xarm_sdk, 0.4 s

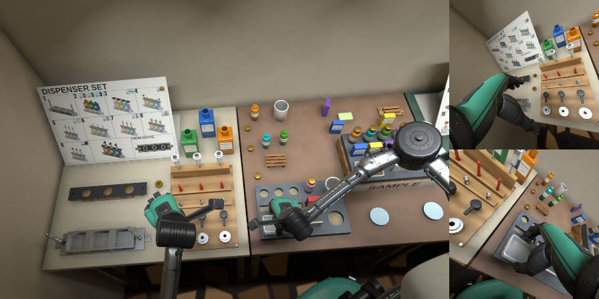R 426 42 64, -12 11 -99, 87 -47 -16, 52, tips 14 13 125, 24 80 126, 6 80 126, -10 43 56, -22 41 51. L 538 295 241, 1 1 -100, -100 0 -1, 96, tips 15 12 123, 21 -106 124, 4 -106 125, -13 -107 122, -28 -104 102. Base. Camera 216 294 1056, 45 -23 -87, -53 -84 -6
right.set_servo_cartesian([425.5, 41.9, 63.6, -170.8, -2.2, 61.1])
right.set_gripper_position(459)
right.move_thumb(14.5, 12.9, 124.7)
right.move_index(23.7, 80.0, 125.6)
right.move_middle(6.1, 79.7, 125.5)
right.move_ring(-9.9, 43.3, 56.0)
right.move_little(-21.9, 41.4, 50.7)
left.set_servo_cartesian([538.1, 295.3, 241.5, -179.6, 0.4, -90.0])
left.set_gripper_position(850)
left.move_thumb(15.1, 12.0, 123.1)
left.move_index(21.1, -105.7, 124.2)
left.move_middle(4.0, -106.2, 125.3)
left.move_ring(-12.5, -106.9, 121.5)
left.move_little(-28.1, -104.4, 102.2)
base.move(0.0, 0.0, 0.0)

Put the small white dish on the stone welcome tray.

right.set_servo_cartesian([426.5, 39.3, 57.9, -170.8, -2.3, 61.0])
right.set_gripper_position(323)
right.move_thumb(14.5, 22.7, 123.8)
right.move_index(23.5, 76.5, 125.4)
right.move_middle(5.7, 74.4, 124.5)
right.move_ring(-10.0, 43.5, 55.8)
right.move_little(-21.6, 42.2, 50.8)
left.set_servo_cartesian([538.0, 295.2, 241.6, -179.6, 0.4, -90.0])
